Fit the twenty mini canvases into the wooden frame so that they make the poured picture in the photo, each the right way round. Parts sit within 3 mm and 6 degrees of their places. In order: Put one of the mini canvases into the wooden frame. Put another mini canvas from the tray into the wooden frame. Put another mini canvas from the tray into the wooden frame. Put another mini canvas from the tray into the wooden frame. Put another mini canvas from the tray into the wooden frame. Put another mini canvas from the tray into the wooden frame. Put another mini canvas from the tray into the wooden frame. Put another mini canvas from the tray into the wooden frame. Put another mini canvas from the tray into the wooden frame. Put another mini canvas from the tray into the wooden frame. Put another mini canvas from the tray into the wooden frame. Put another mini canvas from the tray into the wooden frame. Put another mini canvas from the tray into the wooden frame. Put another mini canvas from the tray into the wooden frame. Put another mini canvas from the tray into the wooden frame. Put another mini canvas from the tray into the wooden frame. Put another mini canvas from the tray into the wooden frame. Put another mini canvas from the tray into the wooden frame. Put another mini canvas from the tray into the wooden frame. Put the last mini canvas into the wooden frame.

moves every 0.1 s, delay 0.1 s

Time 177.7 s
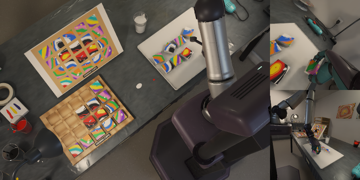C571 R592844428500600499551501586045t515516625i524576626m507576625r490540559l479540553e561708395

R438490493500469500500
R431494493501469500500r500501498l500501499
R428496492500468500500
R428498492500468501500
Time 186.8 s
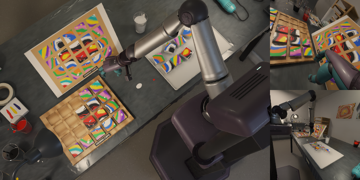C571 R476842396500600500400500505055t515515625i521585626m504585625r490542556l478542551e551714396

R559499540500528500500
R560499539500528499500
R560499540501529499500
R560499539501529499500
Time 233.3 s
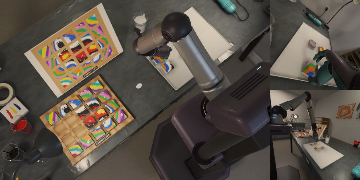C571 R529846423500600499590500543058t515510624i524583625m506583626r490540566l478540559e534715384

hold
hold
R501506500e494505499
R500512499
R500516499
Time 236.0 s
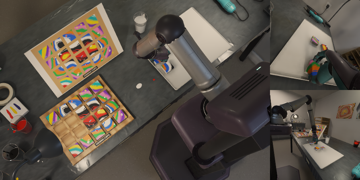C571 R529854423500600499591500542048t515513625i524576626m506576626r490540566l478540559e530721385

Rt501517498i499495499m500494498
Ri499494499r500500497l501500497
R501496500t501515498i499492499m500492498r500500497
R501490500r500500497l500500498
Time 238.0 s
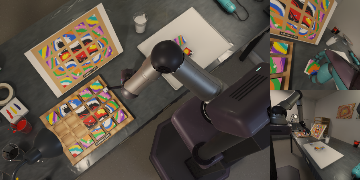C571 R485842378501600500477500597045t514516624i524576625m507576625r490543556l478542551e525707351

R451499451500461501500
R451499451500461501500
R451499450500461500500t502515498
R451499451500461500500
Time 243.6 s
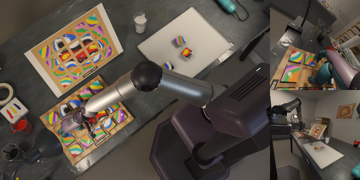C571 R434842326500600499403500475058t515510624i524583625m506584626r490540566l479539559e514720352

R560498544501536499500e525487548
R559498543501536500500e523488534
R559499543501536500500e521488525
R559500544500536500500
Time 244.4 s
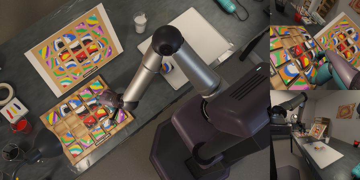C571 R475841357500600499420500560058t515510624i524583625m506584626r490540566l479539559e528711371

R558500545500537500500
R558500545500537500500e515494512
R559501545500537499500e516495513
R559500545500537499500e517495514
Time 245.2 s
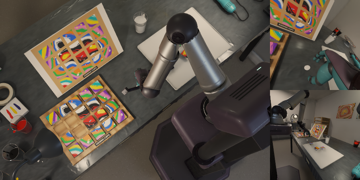C571 R513842388500600499492501600058t515510624i524583625m506584626r490540566l479539559e540707380

R557502543501537500500
R553502540500537500500
R547503535500537500500
R540504530500536500500
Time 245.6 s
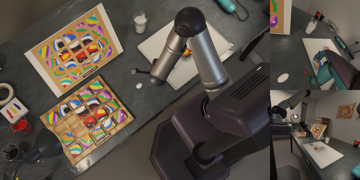C571 R528842400500600499529501596058t515510624i524583625m506584626r490540566l479539559e546706385

R534506524500536499500
R527507520500536499500
R520507514500533500500
R513507509500527500500
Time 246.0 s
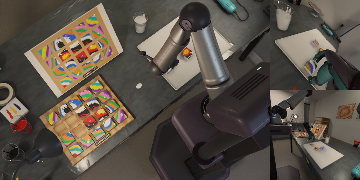C571 R540845410500600499569500572058t515510624i524583625m506584626r490540566l479539559e549709391

R507506504500518500500
hold
hold
hold
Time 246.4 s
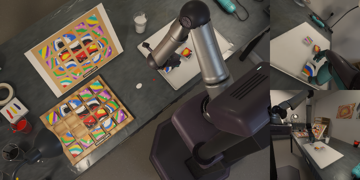C571 R541846411500600499579500561058t515510624i524583625m506584626r490540566l479539559e549711393

hold
R501505500
R501512500500501500500
R501516500
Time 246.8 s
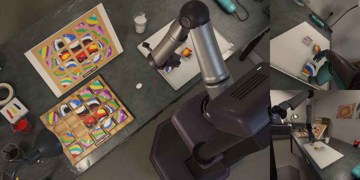C571 R541848411500600499580500561058t515510624i524583625m506584626r490540566l479539559e548713394

R501516500
R501513500
R502510500
R501507500
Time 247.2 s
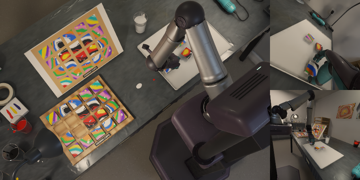C571 R541853411500600499580500560058t515510624i524583625m506584626r490540566l479539559e546717396

R501504500
hold
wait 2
Rt500505500i500495500m500495500
hold
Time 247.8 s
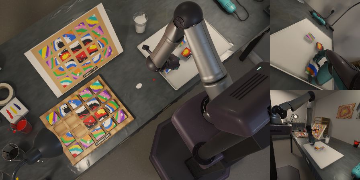C571 R541854411500600499580500560057t515511624i524582625m506583626r490540566l479539559e545718396

Ri500495500m500494499
Rt500504500i500495500m500494499
Rt500504500i500495500m501494500
Rt500499500i500499500m501500500
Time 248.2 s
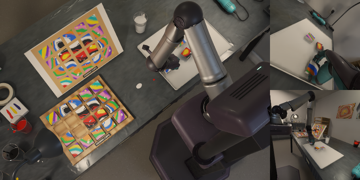C571 R541854411500600499580500560047t515514625i524577625m506577625r490540566l479539559e545718396

Rt501505500i500499500m500499500r500500499
Rt501512498i499497499m500496498r500500497l500501498
Rt501516497i499494499m499493498l501500497
Rt501514498r500500497l501501497
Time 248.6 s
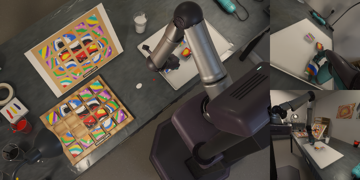C571 R541854411500600499580500560046t515516624i524577625m506577625r490540564l478539558e545718396

R501496499t501514498i500491499m500492498r500500497l501501498
R501490499r500500497l501500498
R500481499500498500500r500500497l500500498
R497473499500494500500i499492499r500500497l500500498
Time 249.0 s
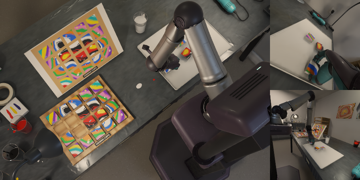C571 R541851411500600499580500560045t515516624i524576625m507576625r490540561l479540555e546716395

R486472496500490500500
R470476492500486500500t501515498i499493499r500501497l500501498
R454483488500483500500
R441489485500481500500
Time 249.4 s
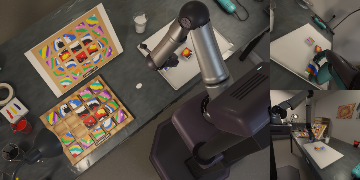C571 R533843409500600499570500571045t515516624i524576625m507576625r490541557l479541553e547710390

R434494483500480500500r499501499l500501498
R431497482500480500500
R431498481500480501500
R432499481500480501500r500502499
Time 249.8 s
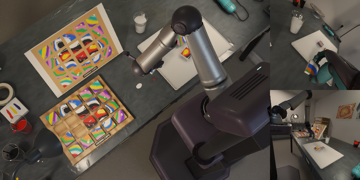C571 R510842403501600500553500585045t515516624i524576625m507576625r490542556l478542551e539713386

R432499478500480501500
R433499475500480500500
R435499470500480501500
R438499466500480501500
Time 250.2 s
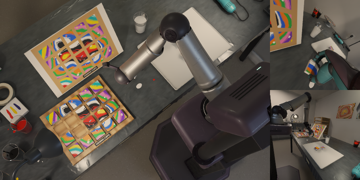C571 R490842396501600499534500594045t515516624i524576625m507576625r490543556l478542551e530718382

R440499462500480501500
R443499457500480501500
R447499453500480501500
R450499449500480501500
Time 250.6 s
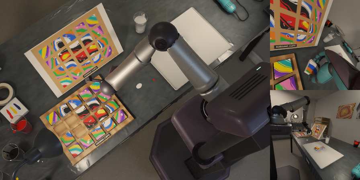C571 R468842381501600499509501600045t515516624i524576625m507576625r490543556l478542551e521723376

R454499445500480501500
R458499442500480500500
R461499440500481500500
R464500438500481500500
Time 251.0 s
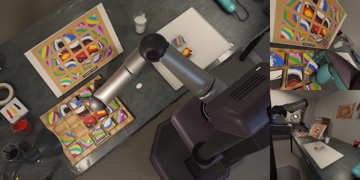C571 R453842362501600500486501599045t515516624i524576625m507576625r490543556l478542551e514728367

R466500438500480501500
R468501439500480501500
R471501444500480501500
R474502450500480501500
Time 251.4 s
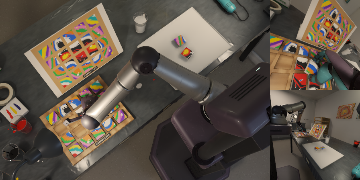C571 R443842344501600500466500594045t515516624i524576625m507576625r490543556l478542551e508733357

R478504457500480501500
R482505464500480501500
R486506472500482501500
R490508480500486500500
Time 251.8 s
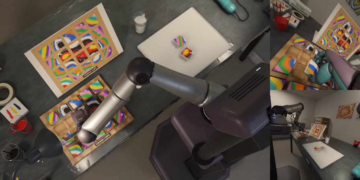C571 R436844330501600500446500584045t515516624i524576625m507576625r490543556l478542551e505736352

R495509488500490500500
R498509494
R500508498
R501506500
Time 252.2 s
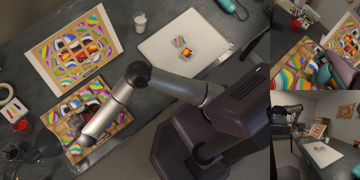C571 R434847325501600500437500577045t515516624i524576625m507576625r490543556l478542551e504739350

hold
R501501500
hold
hold
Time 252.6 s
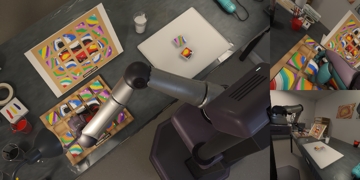C571 R433848326501600500437500577045t515516624i524576625m507576625r490543556l478542551e504739350

hold
R501502499
R501506498500501500500
R501508498
R501509499
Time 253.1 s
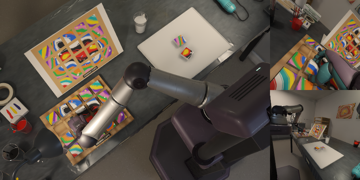C571 R433850325501600500437500578045t515516624i524576625m507576625r490543556l478542551e503741350

R501507500
R501505500
hold
hold
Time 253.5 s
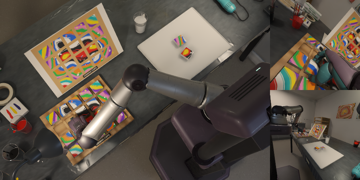C571 R433852325501600500437500578045t515516624i524576625m507576625r490543556l478542551e503742349

hold
Rt498495500i500506500m500505500
Rt498492499m501505500
Rt498490499i500507500m501505500
Ri500507500m501505500
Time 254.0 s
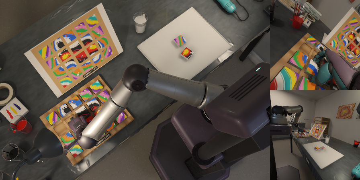C571 R433852325501600500437500578054t514513624i524582625m507581625r490543556l478542551e503742349

Rt499492500i501504500m500505500
Rt499491500
Rt499493500
Rt499495500
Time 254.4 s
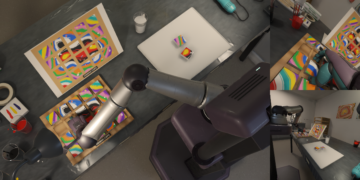C571 R433852326501600500438500578060t514511624i525586625m507585625r490543556l478542551e503742350

Rt499498500
Rt500500501
Rt500502500
Rt501502500
hold
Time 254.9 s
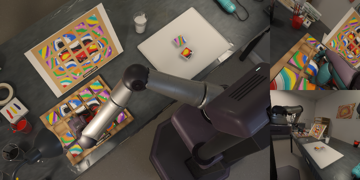C571 R433852325501600500437500578057t514514624i525586625m507586625r490543556l478542551e503742349

Rt501499500
R501498500t501498500
R501495500t501496500
R501492500t501495499
R500489501
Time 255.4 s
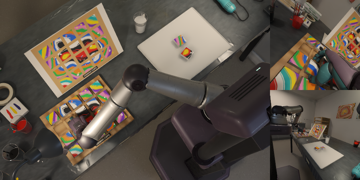C571 R433852325501600500437500578058t515513624i525586625m507586625r490543556l478542551e503742350

R499485502500500501500t501497500
R498482504t500500501
R501480508500502501500t499503501i498500500m499500500
R506481513500504501500i497500500m498500500
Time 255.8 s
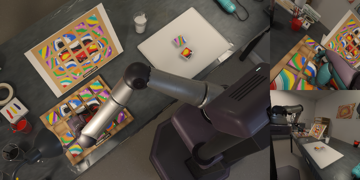C571 R432846326500600500438500578060t515511624i525586625m507586625r490543556l478542551e504738351

R514484522500507501500t498504500m497500500
R521489531500510500500i498500500
R529493541500512500500
R535496550500513500500
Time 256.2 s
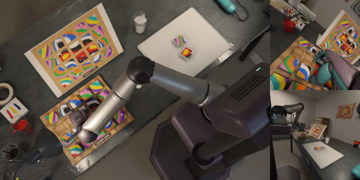C571 R437842334499600500444500583057t514514624i522586625m504586625r490543556l478542551e508733356

R539498556500513500500
R540498558500513500500
R541499559500513500500
R541499559500514499500
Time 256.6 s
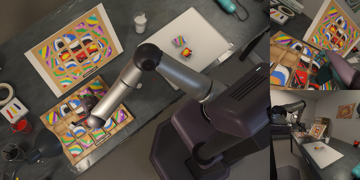C571 R449842352499600500457500590057t514514624i521586625m504586625r490543556l478542551e514726366

R542499559500514499500
R544499557500514499500
R546499556500513500500
R548499554500513500500
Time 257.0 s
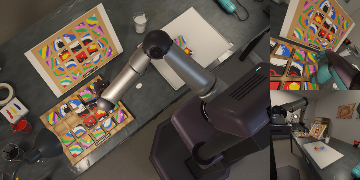C571 R464842375499600500474500597057t514514624i521586625m504586625r490543556l478542551e522721375

R550499552500513500500
R552499550501514500500
R555499547501514500500
R557499544500514500500
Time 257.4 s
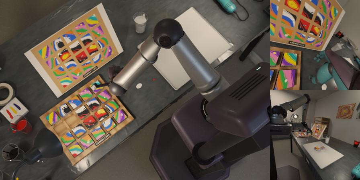C571 R478842390499600500487500599057t514514624i521586625m504586625r490543556l478542551e531716381

R559499541500514500500
R561499539500514500500
R563499535500513499500
R565499533500513499500
